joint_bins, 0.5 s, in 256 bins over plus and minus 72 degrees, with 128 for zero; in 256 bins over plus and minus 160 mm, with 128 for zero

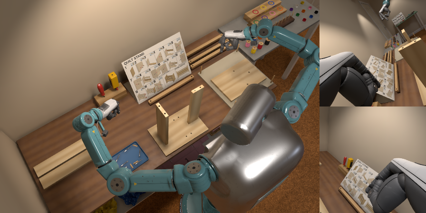R joints 128 75 -106 107 -64 51 -164, 470 -268 1290, 3 46 -89, 92 33 20, 0, tips 21 44 80, 17 48 124, 6 44 74. L joints 66 56 -33 75 -65 85 131, 510 324 1222, 8 -36 -93, -39 85 -36, 0, tips 21 -43 80, 18 -44 123, 6 -43 75. Torso joints 411. Base. Camera -163 529 2397, 43 -28 -86, -57 -82 -2

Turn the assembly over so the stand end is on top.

128 128 128 128 128 128 128 0 128 128 128 128 128 128 128 128 128 128 128 128 128 128 128 128 0 128 128 128 128 128 128 128 128 128 128 130 146 127
